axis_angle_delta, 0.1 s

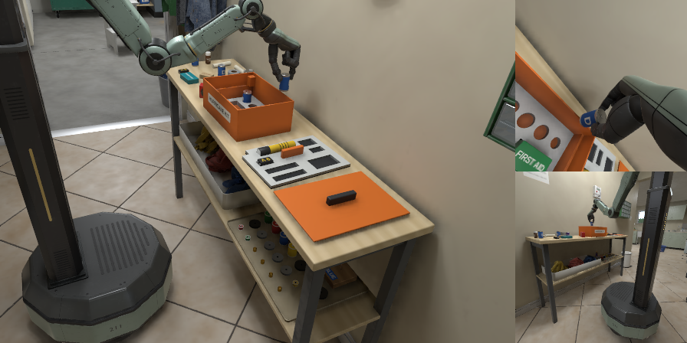R 708 -184 988, 2 -31 -95, 100 8 0, 14, tips 20 33 148, 21 79 150, 8 54 76, -13 51 67. Base. Camera -27 -1326 1471, 41 72 -55, 89 -46 6

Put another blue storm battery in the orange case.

position: -0.6 0.4 -0.1; rotation: 0.05 0.03 1.00 9.0; gripper: 0.0; thumb: 0.2 1.8 -0.5; index: 0.3 -2.0 -0.6; middle: 0.0 0.0 0.0; ring: 0.0 -0.1 0.1
